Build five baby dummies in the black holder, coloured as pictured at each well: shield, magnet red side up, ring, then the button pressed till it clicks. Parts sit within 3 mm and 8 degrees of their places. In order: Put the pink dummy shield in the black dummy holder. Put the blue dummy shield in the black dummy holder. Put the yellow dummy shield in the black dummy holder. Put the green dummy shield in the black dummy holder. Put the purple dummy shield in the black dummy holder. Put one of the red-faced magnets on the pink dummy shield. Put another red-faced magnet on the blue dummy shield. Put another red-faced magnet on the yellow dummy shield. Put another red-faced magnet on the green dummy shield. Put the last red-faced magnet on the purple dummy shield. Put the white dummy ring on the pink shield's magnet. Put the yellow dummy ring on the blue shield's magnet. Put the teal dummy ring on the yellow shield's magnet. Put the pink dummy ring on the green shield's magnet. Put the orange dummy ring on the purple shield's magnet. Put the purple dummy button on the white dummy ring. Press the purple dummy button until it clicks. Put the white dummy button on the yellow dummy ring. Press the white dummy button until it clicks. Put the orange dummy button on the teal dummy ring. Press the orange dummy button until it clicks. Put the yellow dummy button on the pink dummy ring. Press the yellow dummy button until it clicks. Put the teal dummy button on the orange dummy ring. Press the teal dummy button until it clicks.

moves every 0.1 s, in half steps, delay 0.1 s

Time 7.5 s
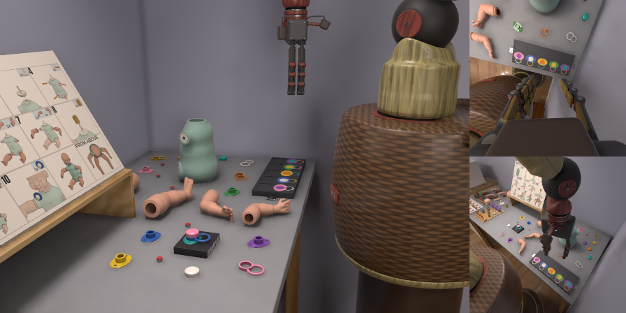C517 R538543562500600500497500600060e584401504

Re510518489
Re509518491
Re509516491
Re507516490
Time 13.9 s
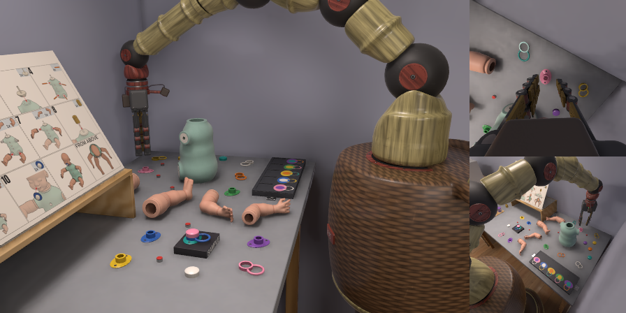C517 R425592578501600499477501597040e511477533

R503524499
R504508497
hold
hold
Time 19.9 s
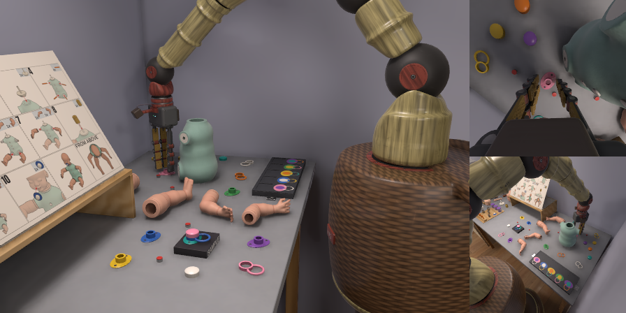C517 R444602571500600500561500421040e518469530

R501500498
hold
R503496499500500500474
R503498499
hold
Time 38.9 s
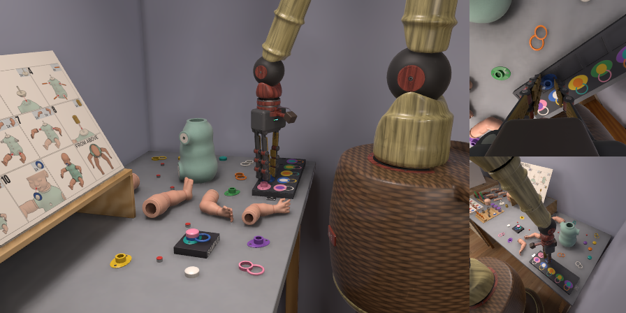C517 R519600544500600500573500568030e561439513

R490434480
R473434460500496500500
R458450440500494500500
R445472426500494500500
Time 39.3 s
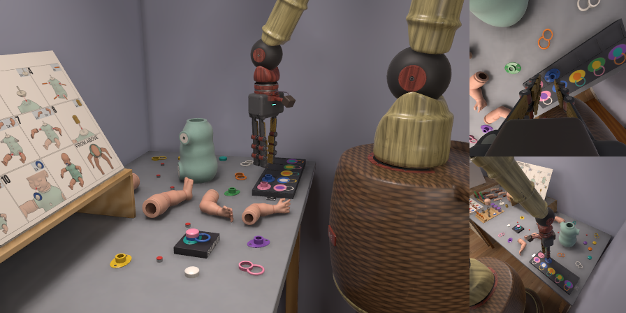C517 R516587539500600501572500569033e568433506

R437488418498494499500
R435496415497492501500
R436498413497492501500
R438498412497492501500
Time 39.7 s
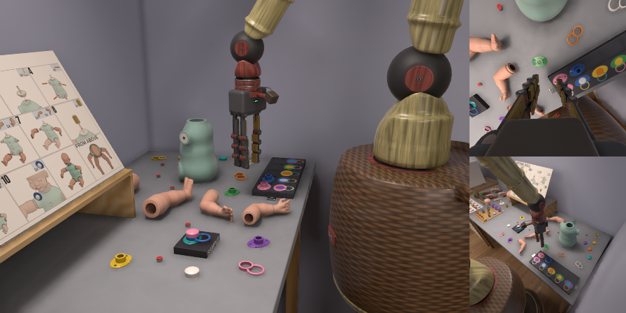C517 R503584523500600501569499573040e564433500

R438498412497492501500
R436498413499492502500
R436498413499492502500
R436500413497492501500
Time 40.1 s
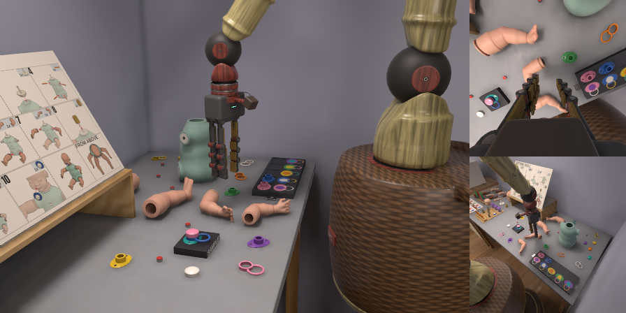C517 R489584504501600501565499576040e556435494

R436500413497492501500
R435500415497492501500
R435498415497492501500
R435498415496492503500
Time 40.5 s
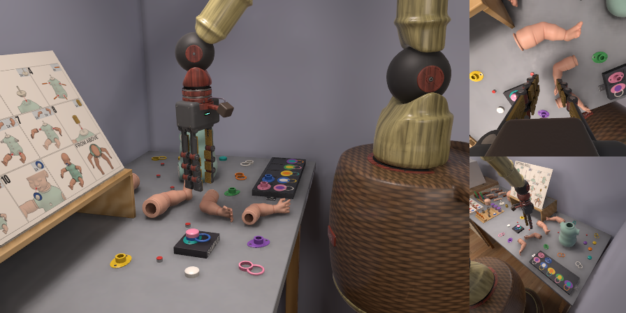C517 R474584485501600501560498580040e546439487

R436498413496492503500
R437502414499492502500
R436508416499492502500
R436522418497492501500
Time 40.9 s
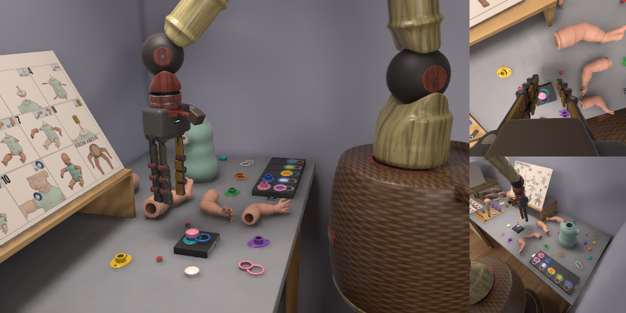C517 R460584466500600501555499583040e537444479

R436534420497494501500
R441542425499494502500
R449542431499494502500
R461534448496494503500
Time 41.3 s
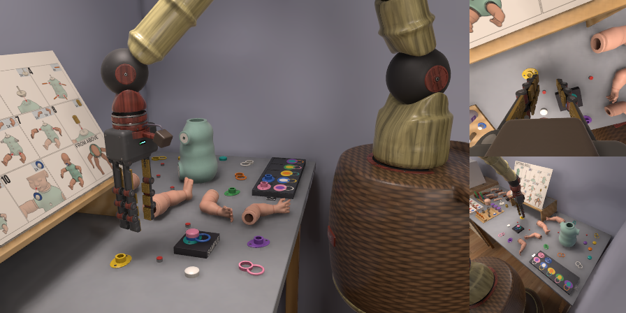C517 R446591448501600501551499586040e524454469

R476526466
R489514486
R497506496499500502500
hold
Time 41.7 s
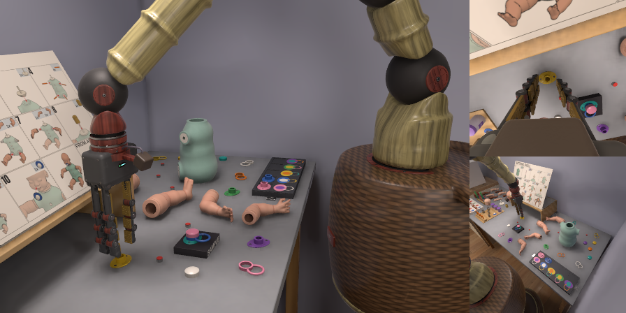C517 R440597440500600500549500587040e518462465

hold
hold
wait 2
R502496505
hold
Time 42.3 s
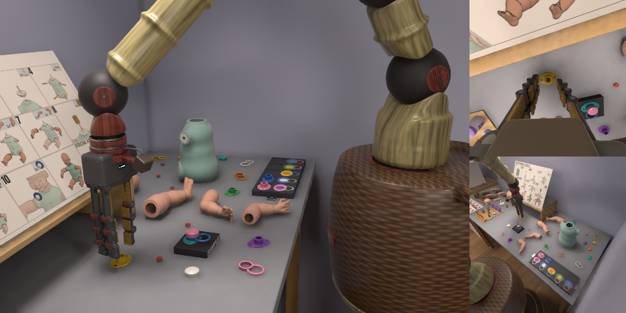C517 R439598440500600500549500587040e518462464

hold
hold
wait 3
R503502504
R504508502
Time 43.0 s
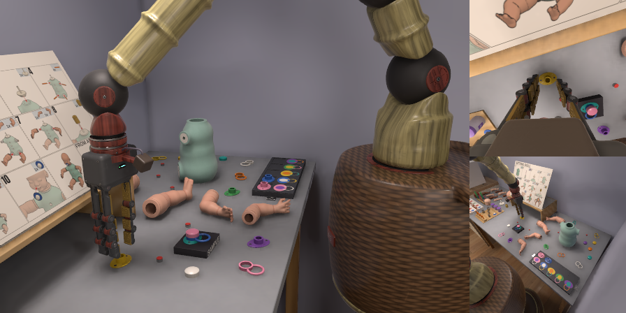C517 R439598440500600500549500587040e518462465

R504514502
R502516501
R501516503
R501512503
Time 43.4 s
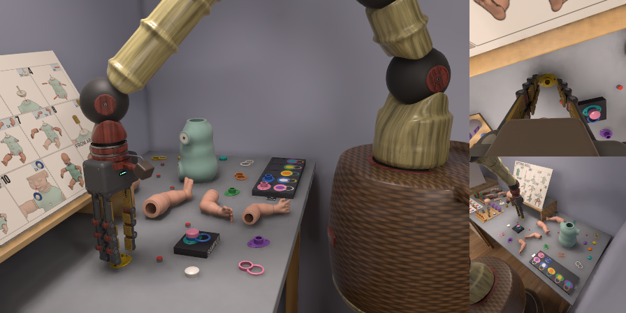C517 R439602440500600500549500587040e517464464

hold
R504498502
R504496502500500500474
hold
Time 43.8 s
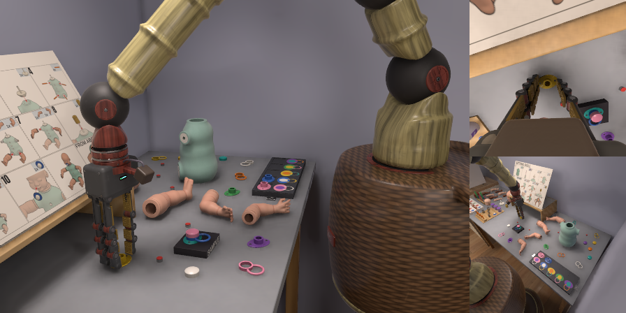C517 R440603440500600500549500587040e516465464

hold
R502498501
hold
hold
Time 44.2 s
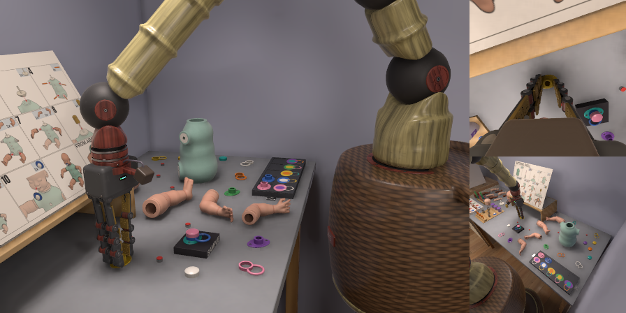C517 R439603440500600500549500587023e516465464

hold
hold
R501496503500500500495
hold
hold
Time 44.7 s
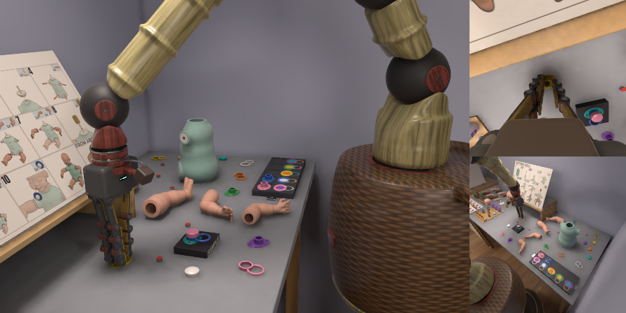C517 R439603440500600500549500587018e516465464

R504496502
hold
hold
hold
R501486503
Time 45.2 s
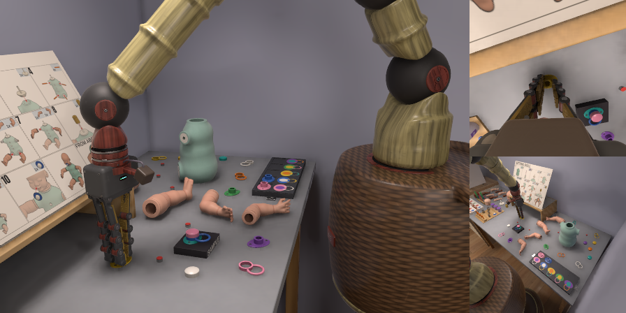C517 R440603440500600500549500587018e516465464

R503470504
R508442511
R516420521
R528410538500498500500
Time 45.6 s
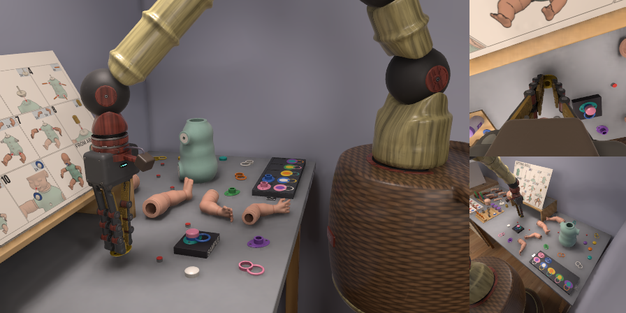C517 R440595441500600500549500587018e519461465

R540414555
R550428571
R556444581
R562466588501498498500
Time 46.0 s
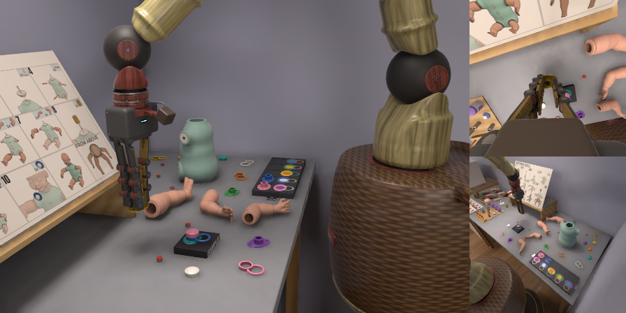C517 R448580451499600500548501588018e531448472

R563484591
R565494591501498498500
R565496591501498498500
R566498592501498498500
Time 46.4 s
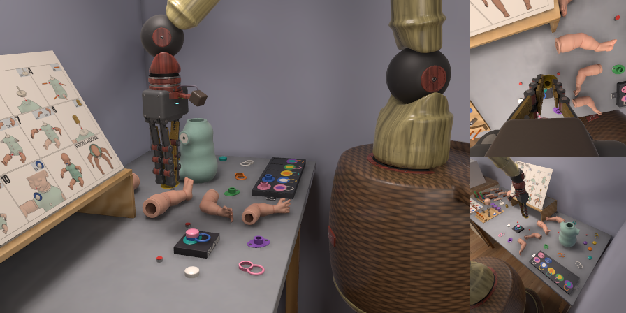C517 R461575470499600500547501588018e542439482

R565498591
R566498592501498498500
R565498591
R565498591503498499500
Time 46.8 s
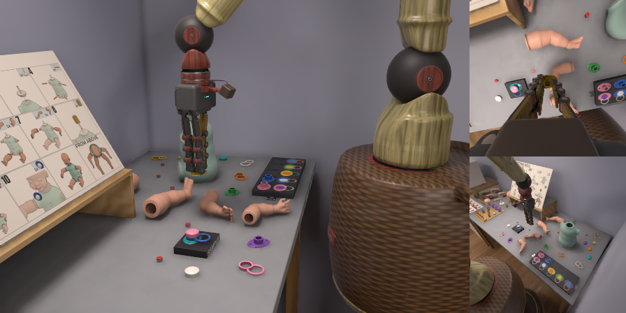C517 R476575492499600499545501589018e552435489

R565498591
R565498591503498499500
R565498591
R565498591
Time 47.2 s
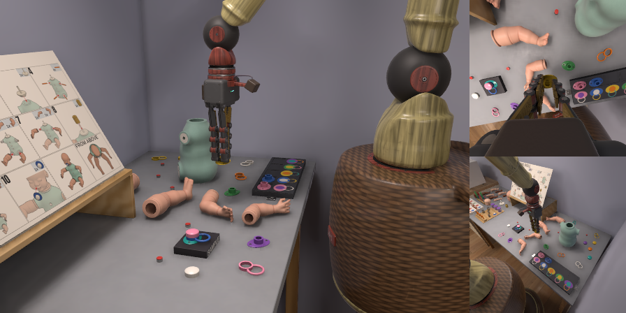C517 R490575511499600499544501590018e562432496

R565498591501498498500
R565498591
R565500591503498499500
R565504591
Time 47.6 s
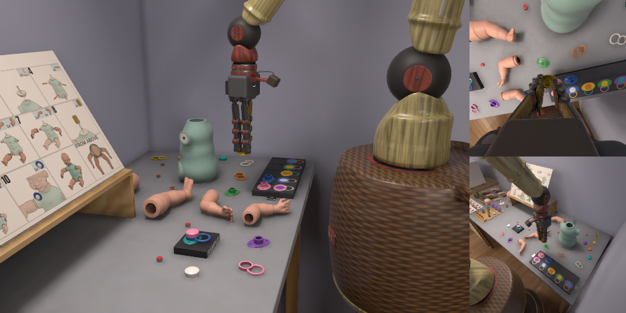C517 R504575531499600499543501590018e569430501

R564514589503498499500
R559534584
R554554577
R545568564503498499500
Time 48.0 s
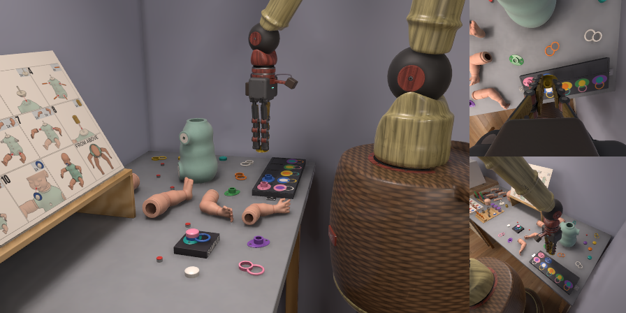C517 R517581549499600499542501591018e571431507

R535572548
R523562527
R511546510503500499500
R504526500
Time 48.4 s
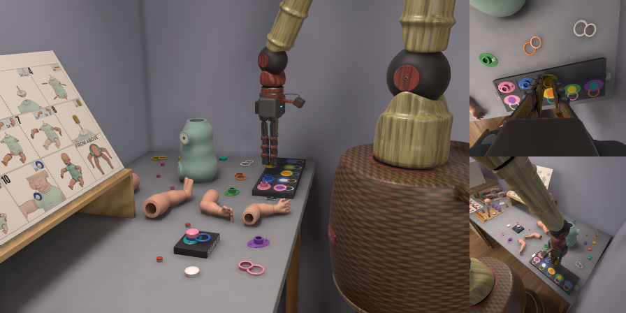C517 R523594558500600499541501591018e565438518

R501512498
hold
hold
hold
hold
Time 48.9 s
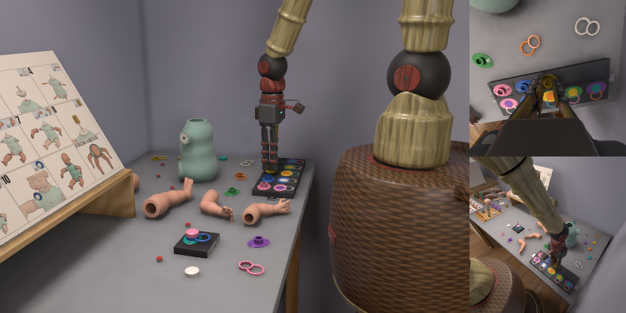C517 R523598559500600500541500591018e563440520

hold
R503496495
hold
hold
hold
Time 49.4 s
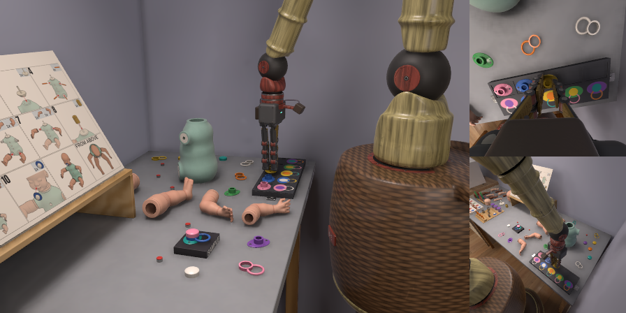C517 R523598558500600500541500591018e563440520

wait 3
R503500499
R504500497
R504500497
R504500497
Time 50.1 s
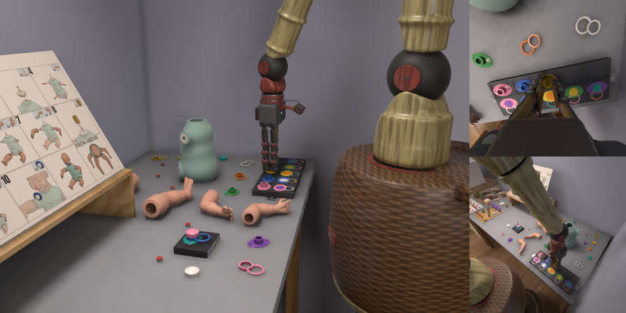C517 R523598558500600500541500591018e563440520

R503502499
R503502499
R503504499
hold
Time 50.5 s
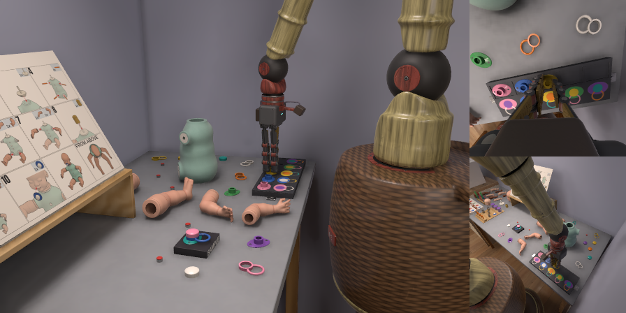C517 R523599558500600500541500591018e562441521

R501500498
hold
hold
R504498497500500500510
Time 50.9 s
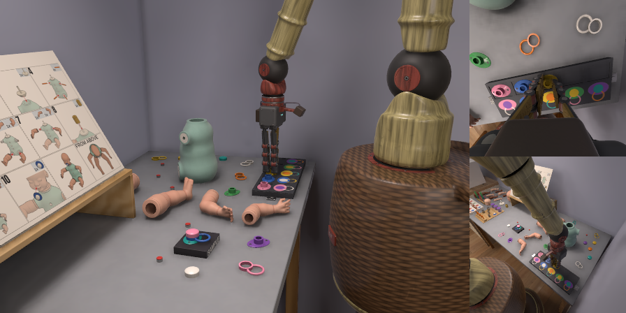C517 R523600558500600500541500591018e562441521

R504498497500500500511
hold
hold
hold
R501496498
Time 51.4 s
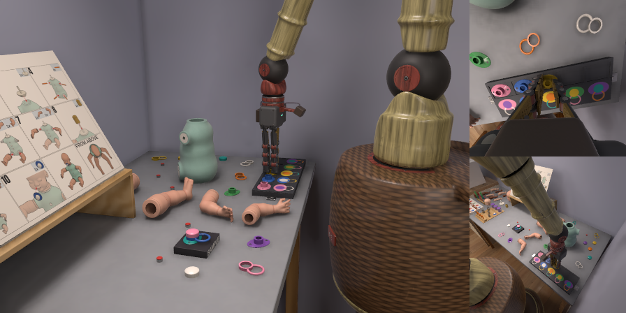C517 R523600558500600500541500591023e562441521

hold
hold
hold
R503488499
R501476498500500500510
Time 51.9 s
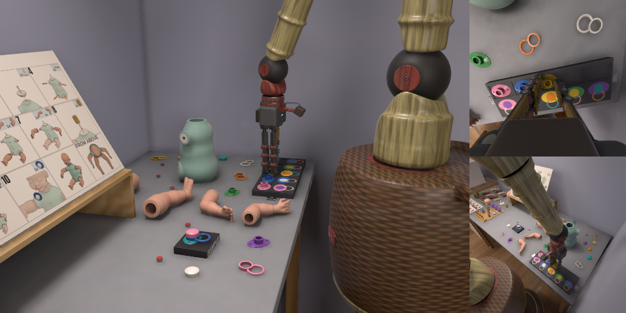C517 R523600558500600500541500591029e562441521

R496454494
R489436486500502500500
R473436469500506500500
R458448453500510500500
